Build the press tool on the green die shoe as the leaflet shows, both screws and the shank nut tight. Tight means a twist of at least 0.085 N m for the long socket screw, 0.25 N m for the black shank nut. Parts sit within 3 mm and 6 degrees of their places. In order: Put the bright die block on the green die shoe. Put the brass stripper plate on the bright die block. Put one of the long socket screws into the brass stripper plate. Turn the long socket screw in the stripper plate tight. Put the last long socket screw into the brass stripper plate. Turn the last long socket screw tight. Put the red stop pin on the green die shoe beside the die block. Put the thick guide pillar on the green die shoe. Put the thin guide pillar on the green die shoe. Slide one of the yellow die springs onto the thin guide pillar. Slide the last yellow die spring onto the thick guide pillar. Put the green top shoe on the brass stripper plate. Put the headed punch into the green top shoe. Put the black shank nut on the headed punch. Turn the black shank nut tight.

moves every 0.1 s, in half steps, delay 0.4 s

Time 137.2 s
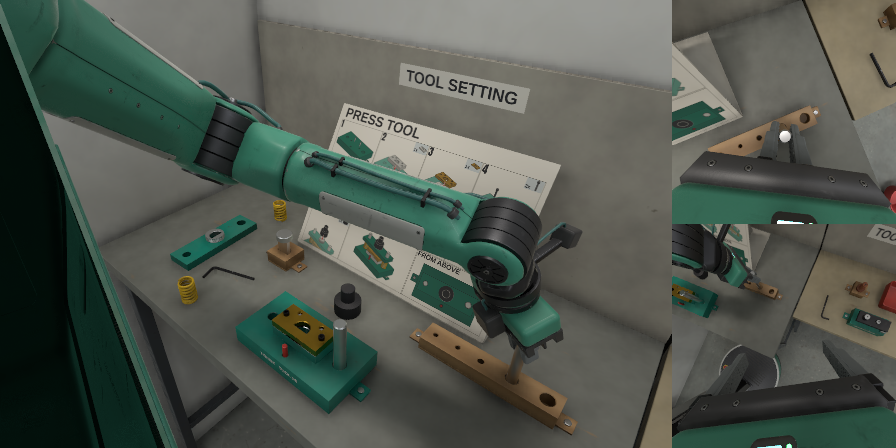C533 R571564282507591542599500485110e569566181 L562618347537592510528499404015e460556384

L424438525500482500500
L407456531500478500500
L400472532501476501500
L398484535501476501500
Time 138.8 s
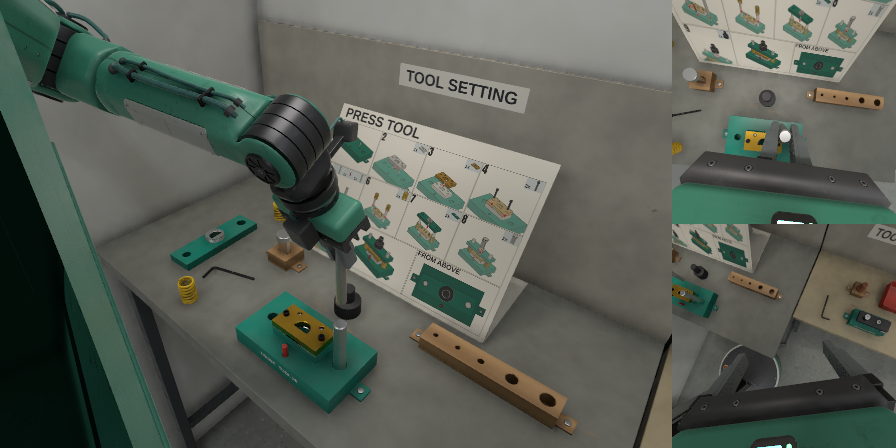C533 R570564282507591542599500485110e569566181 L499594368526592529574501432015e405531398

L449538515500488500500
L466544509500492500500
L483542503500496500500
L493524499
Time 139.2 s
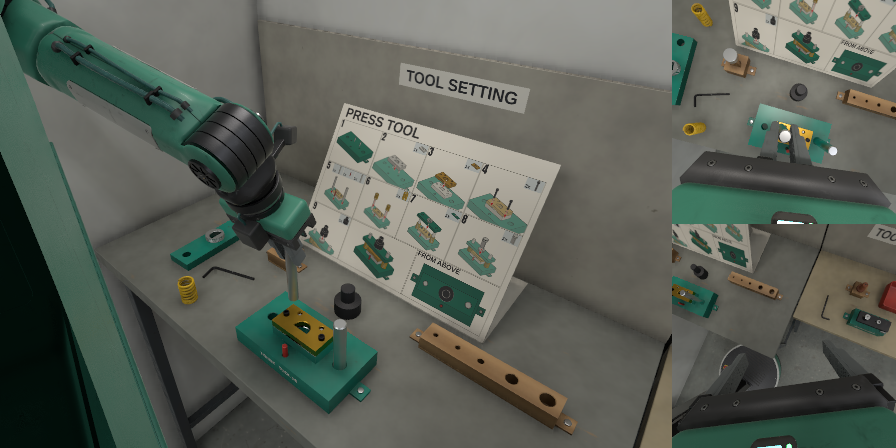C533 R570564282507591542599500485110e569566181 L481598374521592532583501444015e391518396

hold
hold
hold
hold
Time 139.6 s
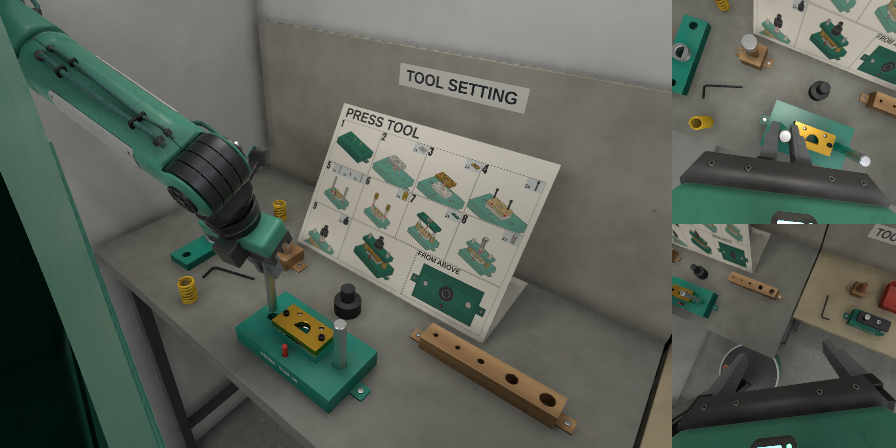C533 R570564282507591542599500485110e569566181 L474607377519592534586501449015e388517395

L500498497
L501498496
hold
L500496497
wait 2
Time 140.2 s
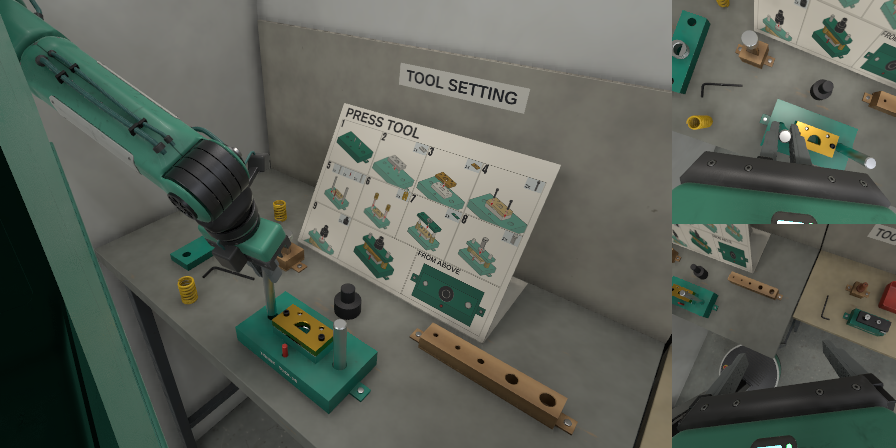C533 R570564282507591542599500485110e569566181 L474608376519592534586501449015e388517395

L499500499
L499504499
L499506499
L499506499501500499500
L499508499
L497508497
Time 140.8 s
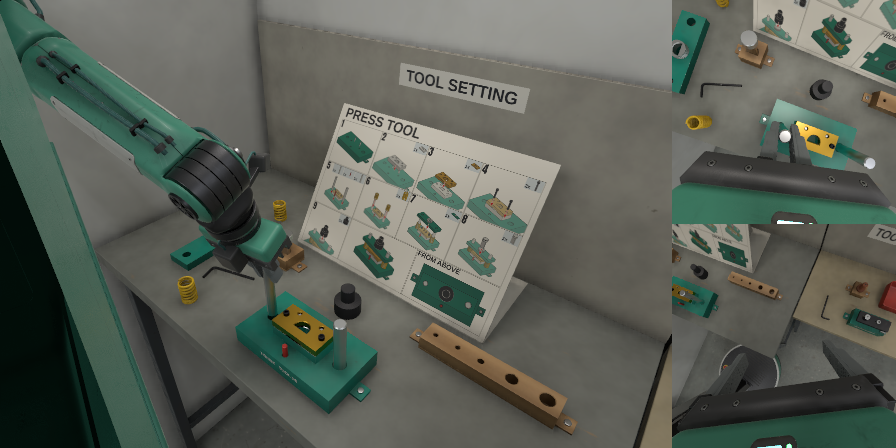C533 R570564282507591542599500485110e569566181 L474608376519592534586501449015e388517395

L499508499
L499508499
L499508499
L499508499
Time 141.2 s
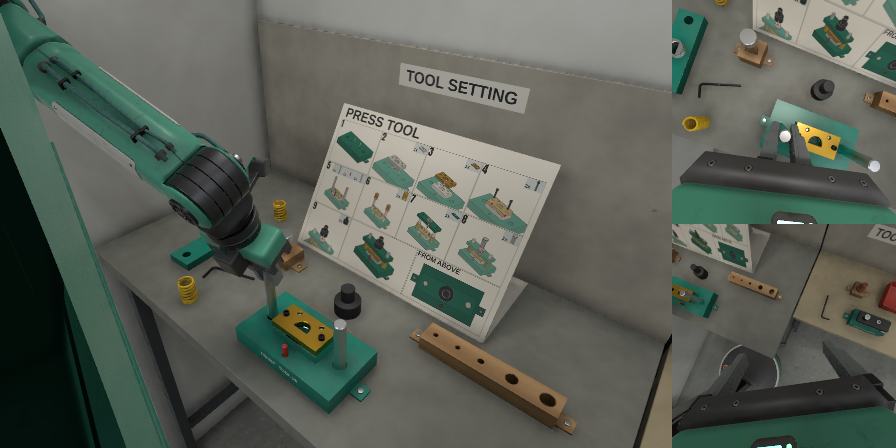C533 R570564282507591542599500485110e569566181 L474610377520592534586501449015e389518395

L500508497
L500508497
L500508497
L499508499
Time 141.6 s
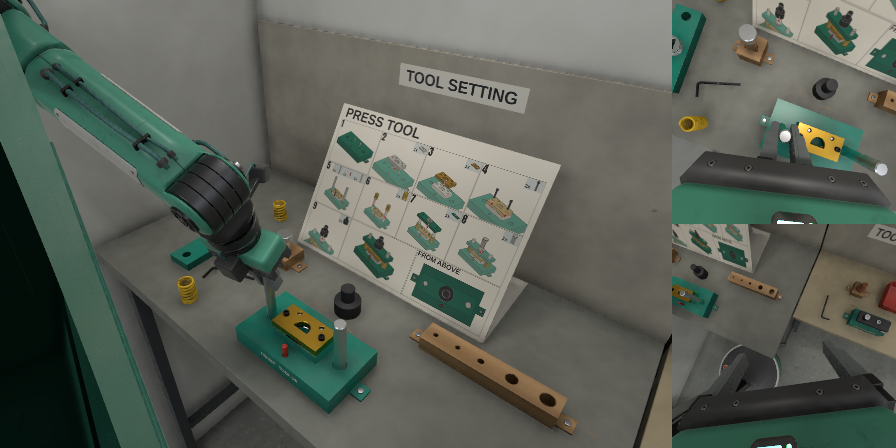C533 R570564282507591542599500485110e569566181 L474613377519592534586501449015e389520395

L499506499
L499506499
L500506497
hold
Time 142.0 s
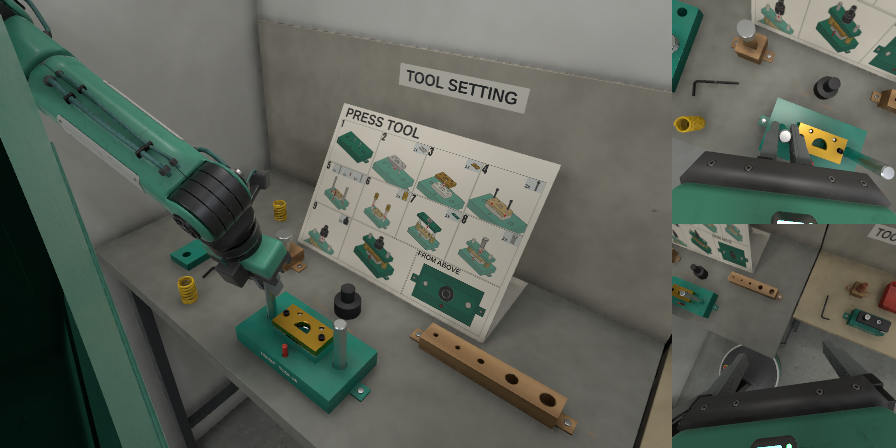C533 R570564282507591542599500485110e569566181 L474615377519592534586501449015e389521394

hold
hold
L499500499500500500511
L499494499
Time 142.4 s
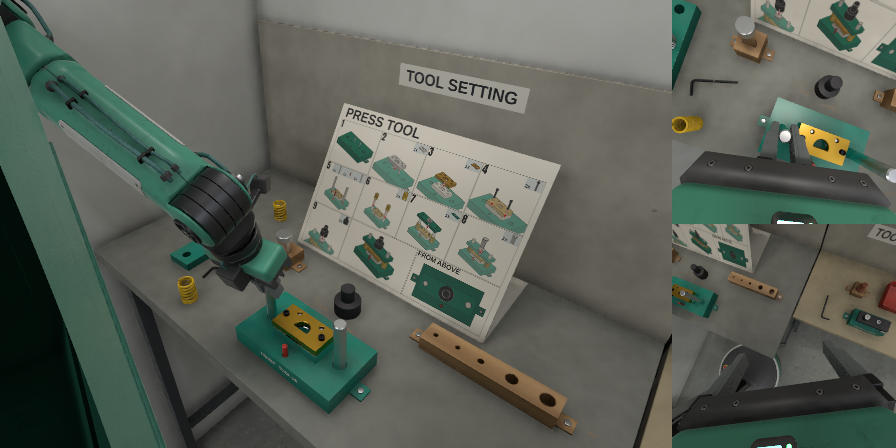C533 R570564282507591542599500485110e569566181 L474617377519592534586501449015e390522394

L499474499
L499450499
L497432503
L496426513500498500504
L496440548500494500500
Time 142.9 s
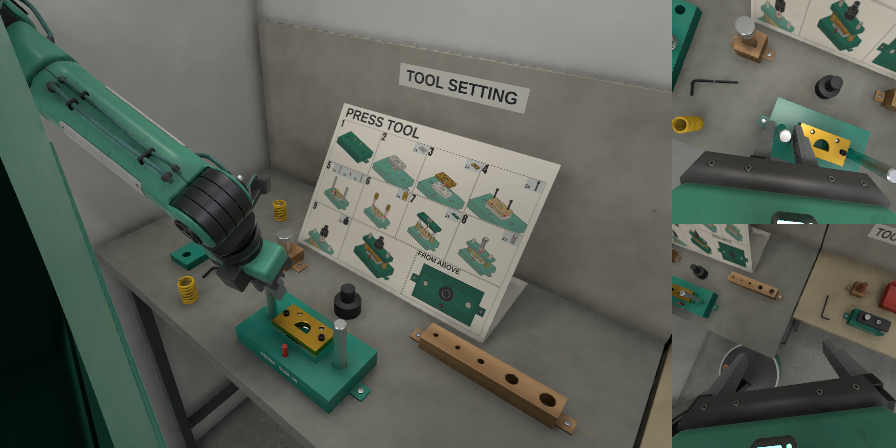C533 R571564282507591542599500485110e569566181 L474617377519592534586501449026e390522394

L495460584500490500504
L493480603500488500500
L491494608500488500503
L491502608501488499500
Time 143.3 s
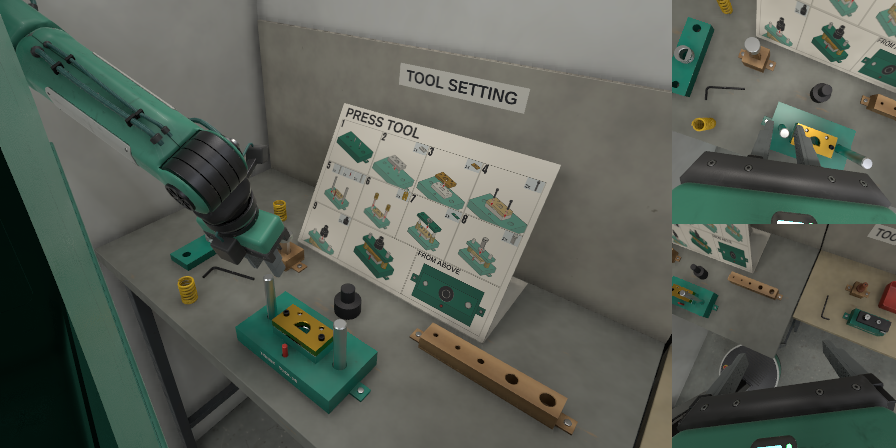C533 R570564282507591542599500485110e569566181 L473604378519592534586501450030e387513395

L490506606501488499504
L493510606501488499500
L493512606500488500504
L491514599500488500500
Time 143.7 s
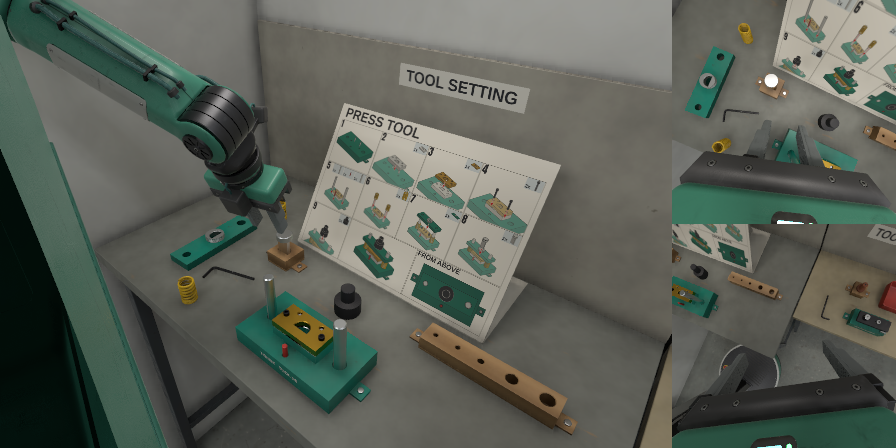C533 R571564282507591542599500485110e569566181 L472599399516592536590501457037e384502395

L493516598501490499503
L494518591501490499500
L492520586501490499500
L494524579501490499500
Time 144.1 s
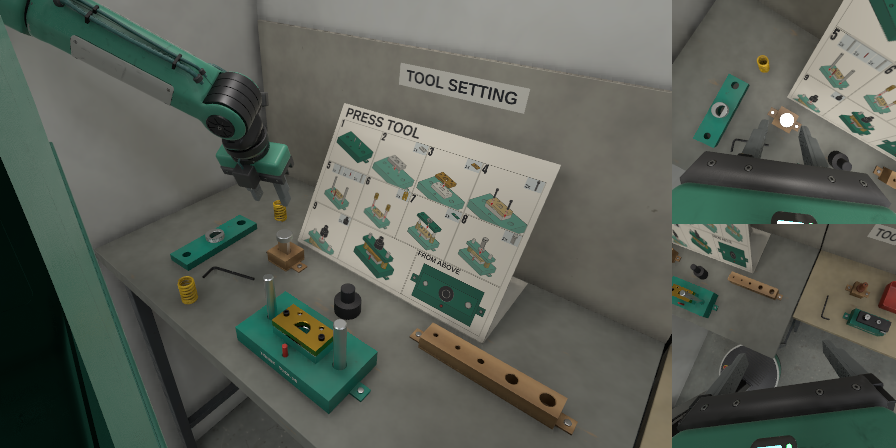C533 R570564282507591542599500485110e569566181 L470601423513592537594501465045e384502395

L495528575500492500504
L495534564501494501500
L496540551503494500500
L498544531
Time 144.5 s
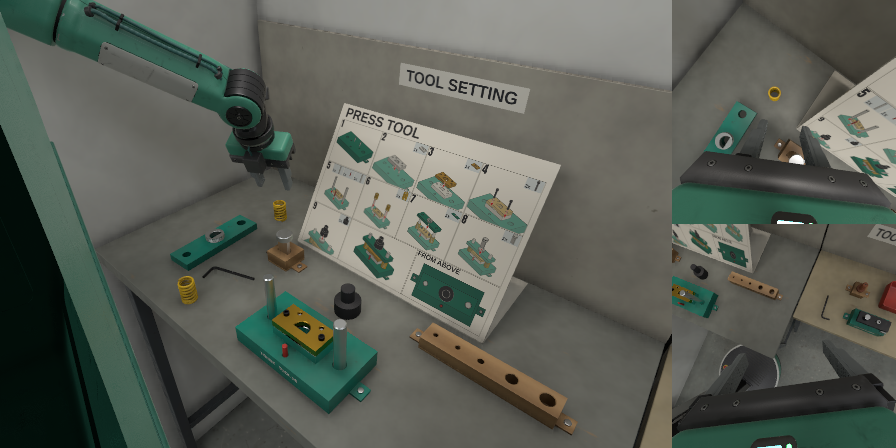C533 R570564282507591542599500485110e569566181 L468606443511592538596500473048e387507396

L499542513500498500500
L499526501
hold
hold
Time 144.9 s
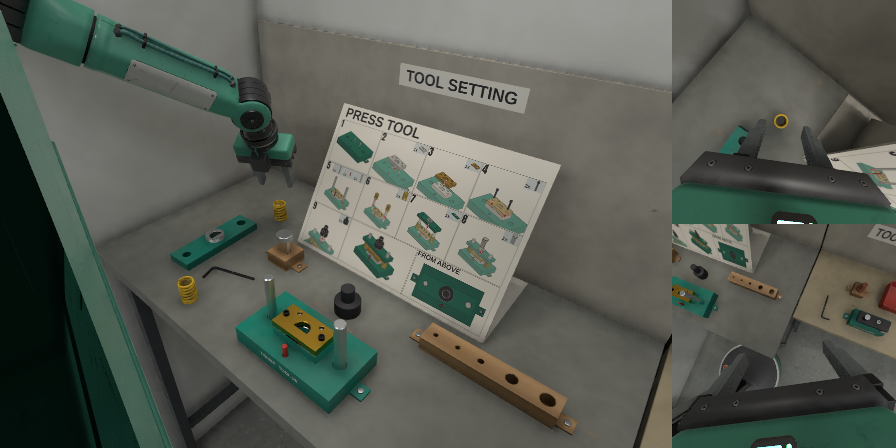C533 R570564282507591542599500485110e569566181 L467614458509592538598500478052e392516397

hold
L500512497503500500500
L503528497503500500492
L504536496
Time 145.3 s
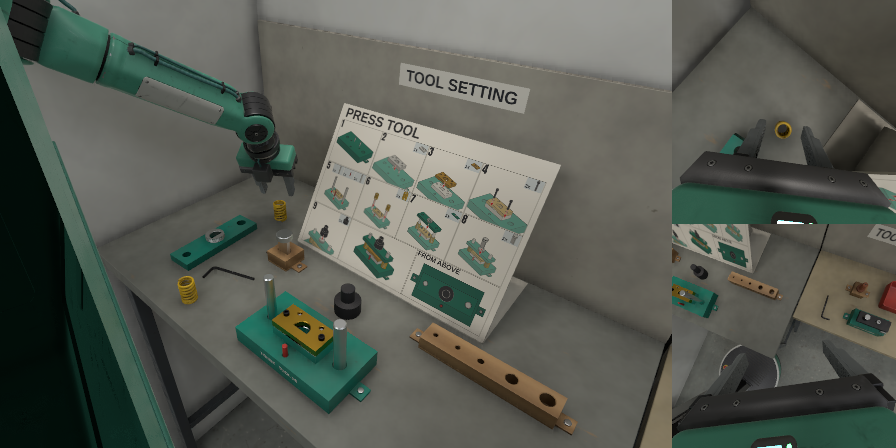C533 R570564282507591542599500485110e569566181 L467621460508592538598500479052e395520397

L500536497
L498532496
L497524497
L500512497
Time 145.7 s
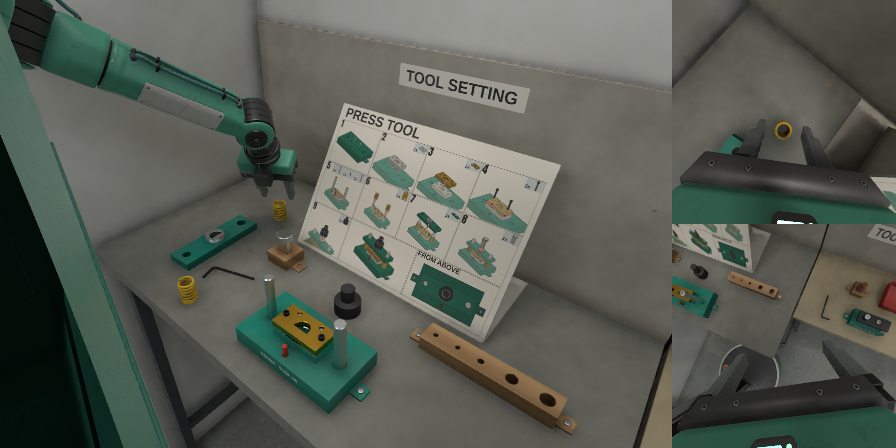C533 R570564282507591542599500485110e569566181 L467623460508592539598500479052e396522397

hold
hold
L500496497501500499470
hold
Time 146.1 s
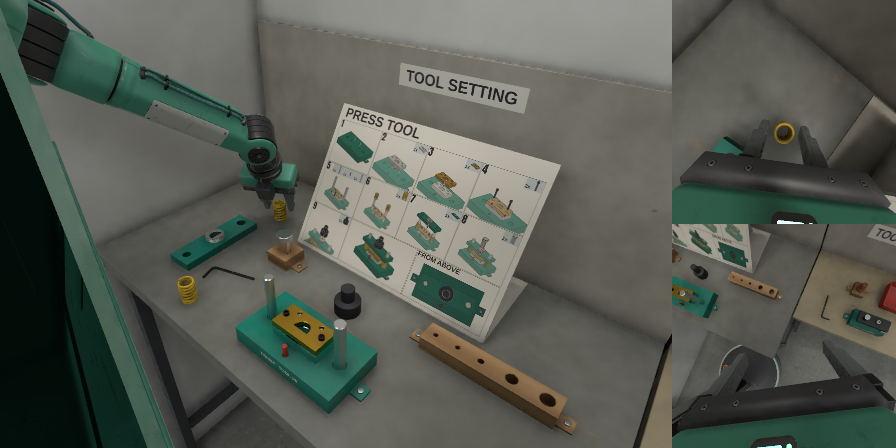C533 R570564282507591542599500485110e569566181 L467630460508592539598500479044e398527397

hold
L499496499
hold
hold
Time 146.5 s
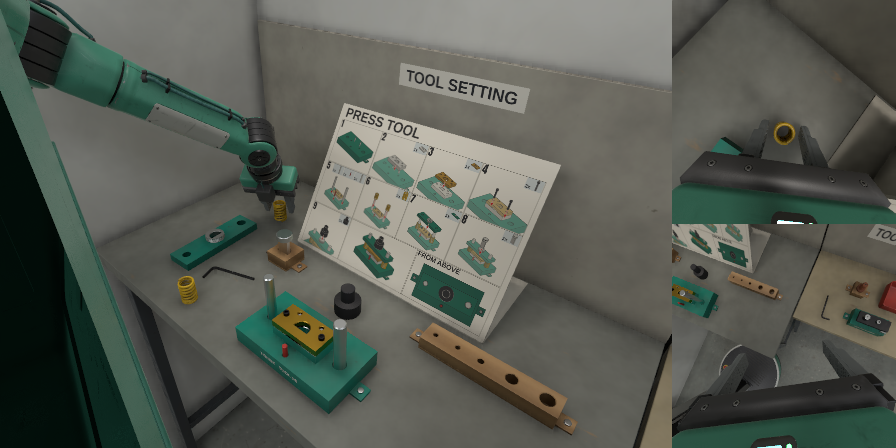C533 R570564282507591542599500485110e569566181 L467632460509591540598500479036e399527397

hold
L500472492
L501446484500498500500
L500430459499494501500
L502428431499490501500
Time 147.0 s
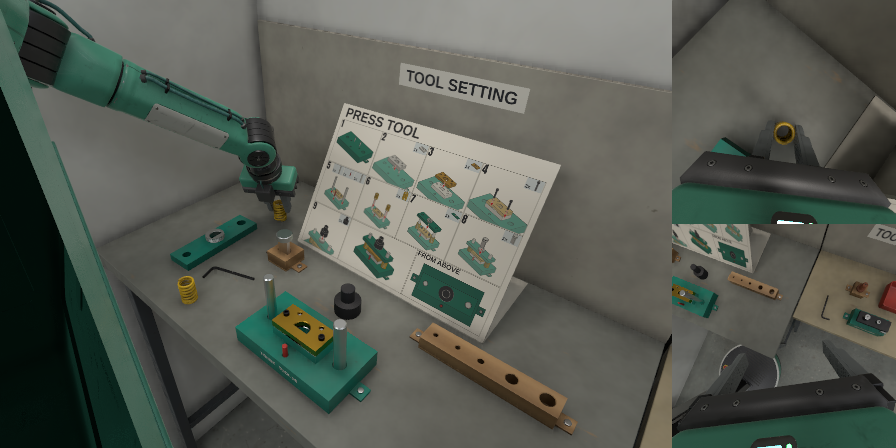C533 R570564282507591542599500485110e569566181 L467632460509591540598500479028e398527397

L505432411501488501500
L506442404500488500500
L506450398499488501500
L506452395499486501500
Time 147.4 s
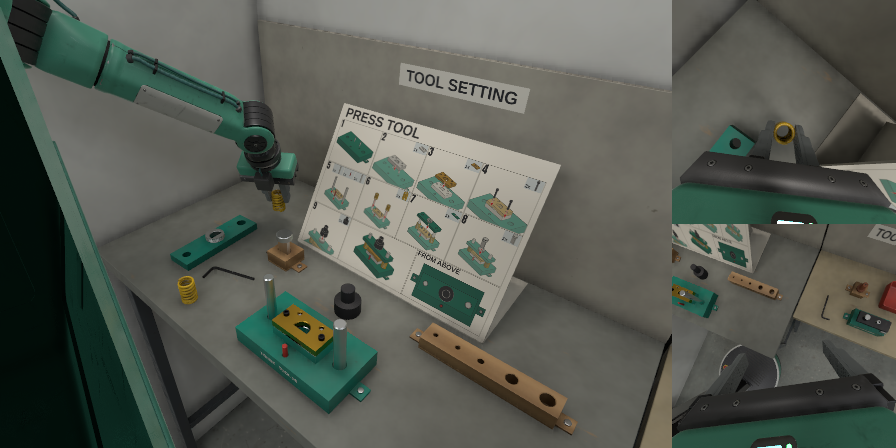C533 R570564282507591542599500485110e569566181 L468621454507591540598500482028e395521397

L504458394500486500500
L504460394500486500500
L506462392499486501500
L506466395499486501500
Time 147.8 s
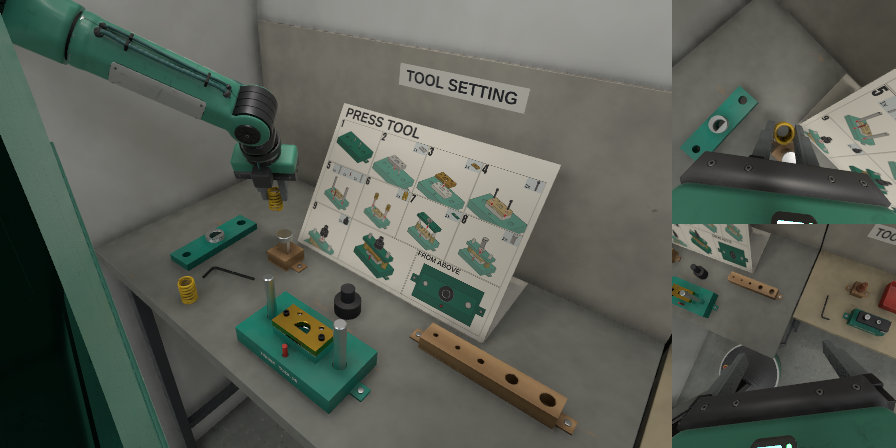C533 R570564282507591542599500485110e569566181 L469609434503591541600501491028e389512396

L506470398499486501500
L506472401499486501500e521524507
L506476406500488500500e523530505
L506482409500488500500
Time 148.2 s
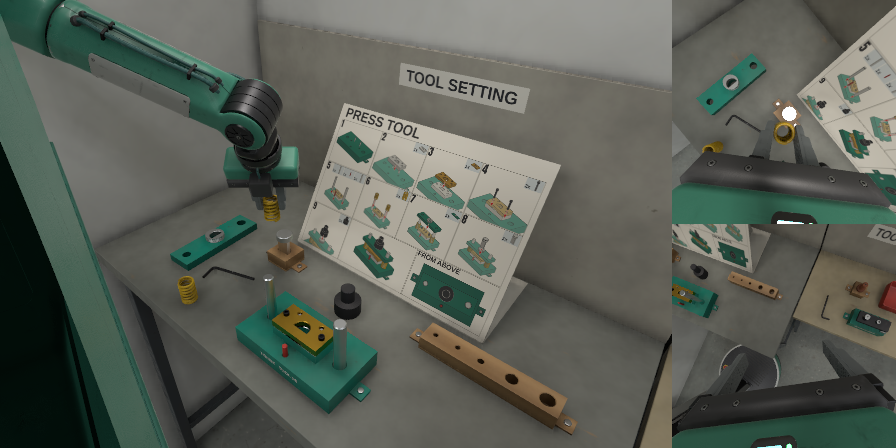C533 R570564282507591542599500485110e569566181 L471600412499591541600501501028e387510396

L504494415499488501500
L502508422499490501500
L503526445500494500500
L502536469500496500500
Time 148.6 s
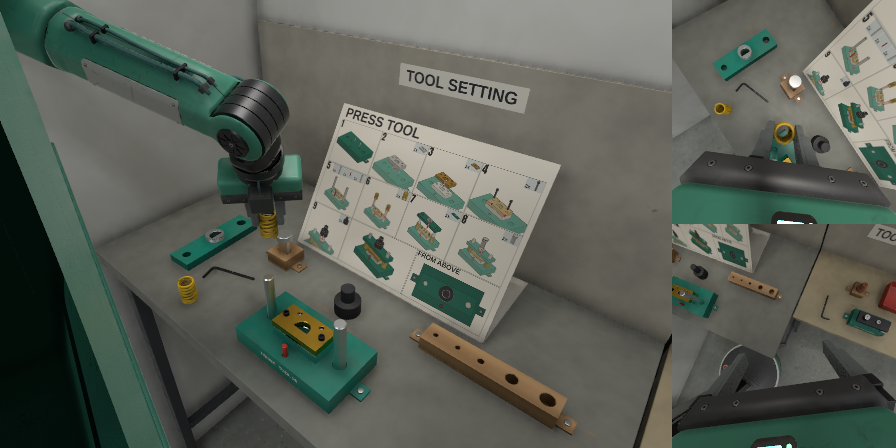C533 R571564282507591542599500485110e569566181 L472595391495591541599501510028e391515397

L498524487
hold
hold
L499498499
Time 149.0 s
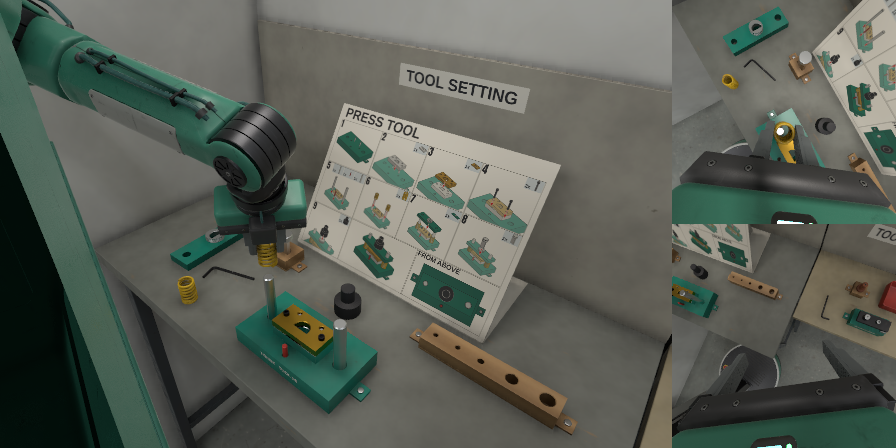C533 R571564282507591542599500485110e569566181 L473598378492591540599501517028e396526396

hold
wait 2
L499500499
hold
L499498499
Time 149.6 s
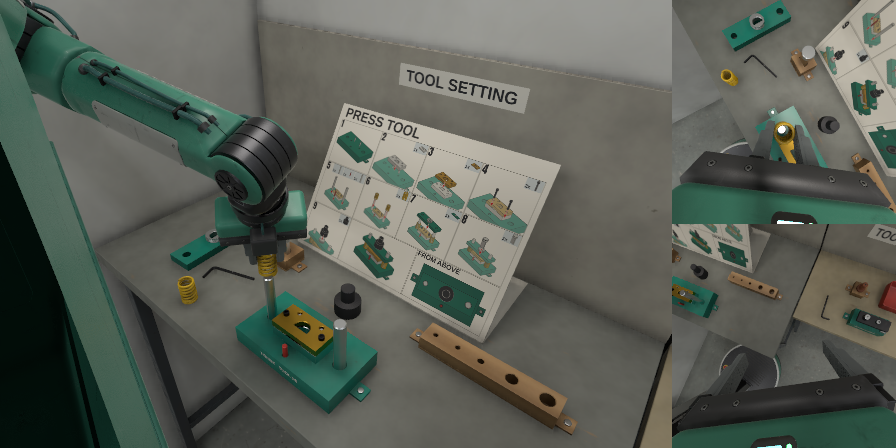C533 R570564282507591542599500485110e569566181 L473600377492591540598502517028e397528395

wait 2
L500500497
L498504496501500499500
L497506494
L497506497500500497500
L499506499
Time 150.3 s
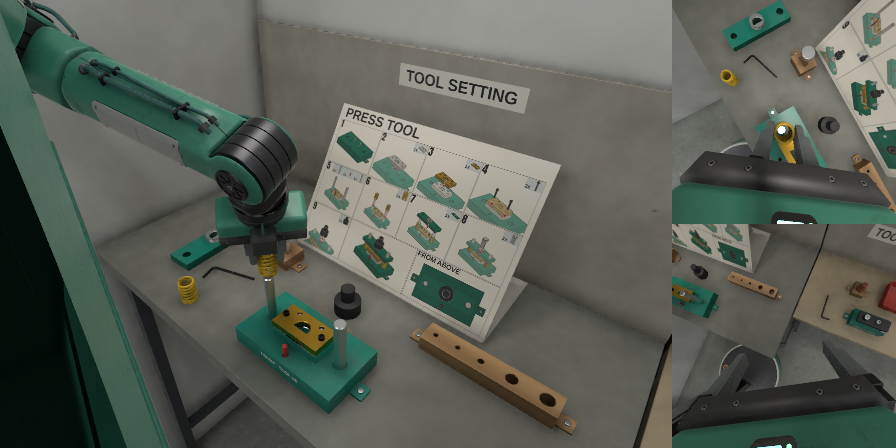C533 R571564282507591542599500485110e569566181 L473600377492591540598502517028e397528395

L499506499
L498508496
L498508496
L500504497
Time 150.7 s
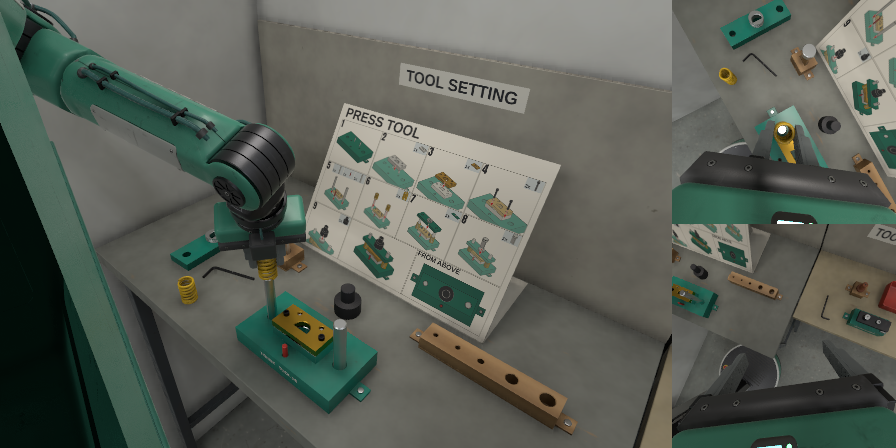C533 R571564282507591542599500485110e569566181 L473602377493591540598500517028e397528395

hold
hold
hold
L499508499
